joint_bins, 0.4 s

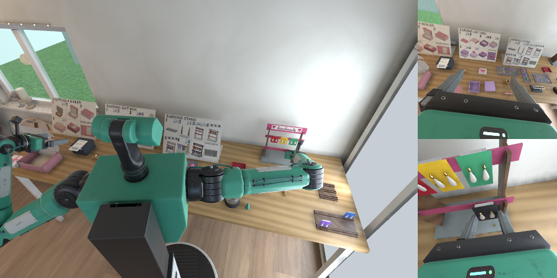R joints 58 85 -92 70 -66 9 -16, 560 -805 93, 73 -20 -66, -25 -97 1, 47. L joints -18 58 80 138 -77 93 7, 337 452 488, 80 -29 -53, -34 -94 0, 110. Torso joints 678. Base. Camera -412 -236 1096, 76 -2 -65, -3 -100 -2

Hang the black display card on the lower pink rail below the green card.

128 126 129 126 130 129 126 104 128 128 128 128 128 128 128 255 128 128 128 128
